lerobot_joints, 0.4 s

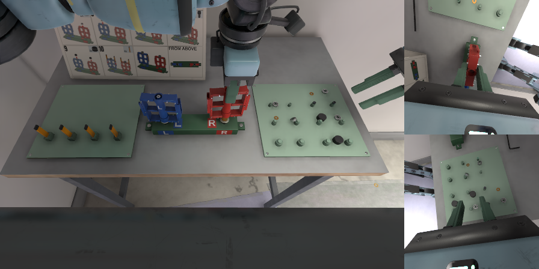R joints 127 74 -104 92 -50 74 -80, 492 -369 93, 0 62 -79, 100 1 1, 36. L joints 129 4 -92 86 -80 90 -8, 469 -58 132, 0 0 -100, -100 0 0, 22. Torso joints 377. Base. Head 0 60. Camera 192 0 436, 50 0 -87, 0 -100 0
{"right_j1.pos": 126.6, "right_j2.pos": 73.6, "right_j3.pos": -103.7, "right_j4.pos": 91.9, "right_j5.pos": -50.5, "right_j6.pos": 73.6, "right_j7.pos": -80.3, "right_grip.pos": 32, "left_j1.pos": 129.0, "left_j2.pos": 3.5, "left_j3.pos": -91.8, "left_j4.pos": 86.1, "left_j5.pos": -80.2, "left_j6.pos": 89.6, "left_j7.pos": -7.8, "left_grip.pos": 20, "t1.pos": 377.4, "forward.pos": 0.0, "left.pos": 0.0, "turn_left.pos": 0.0, "pan.pos": 0.1, "tilt.pos": 60.1}

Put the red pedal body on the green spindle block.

{"right_j1.pos": 126.6, "right_j2.pos": 73.5, "right_j3.pos": -103.7, "right_j4.pos": 91.8, "right_j5.pos": -50.4, "right_j6.pos": 73.7, "right_j7.pos": -80.3, "right_grip.pos": 32, "left_j1.pos": 128.1, "left_j2.pos": 3.6, "left_j3.pos": -92.5, "left_j4.pos": 86.3, "left_j5.pos": -81.0, "left_j6.pos": 88.8, "left_j7.pos": -7.7, "left_grip.pos": 0, "t1.pos": 377.4, "forward.pos": 0.0, "left.pos": 0.0, "turn_left.pos": 0.0, "pan.pos": 0.2, "tilt.pos": 60.0}
